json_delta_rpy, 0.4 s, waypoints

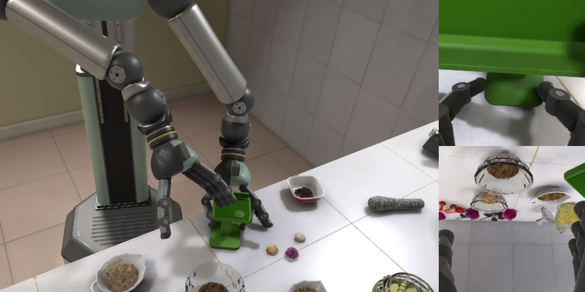R 741 188 163, 67 34 -66, -49 87 -5, 126, tips 0 -76 145, 23 73 147, 0 74 147, -23 74 147. L 651 283 24, 72 -18 -67, -26 -97 -1, 55, tips 0 38 144, 23 -94 136, 0 -35 146, -23 -94 136. Camera 1257 89 718, -78 20 -60, 20 98 7

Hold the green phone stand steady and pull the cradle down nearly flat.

{"right": {"position": {"x": -1.5, "y": -0.6, "z": 5.1}, "thumb": {"thumb_x": 0.0, "thumb_y": 0.2, "thumb_z": 0.1}, "index": {"index_x": 0.0, "index_y": 0.1, "index_z": -0.1}}, "left": {"position": {"x": -0.7, "y": -0.3, "z": 0.8}, "rotation": {"roll": 0.0, "pitch": -0.1, "yaw": -0.1}, "grip": 0.51, "thumb": {"thumb_x": 0.0, "thumb_y": 4.5, "thumb_z": 0.0}, "index": {"index_x": 0.0, "index_y": -8.2, "index_z": -6.3}, "middle": {"middle_x": 0.0, "middle_y": -5.0, "middle_z": 0.0}, "ring": {"ring_x": 0.0, "ring_y": -9.0, "ring_z": -8.0}}}
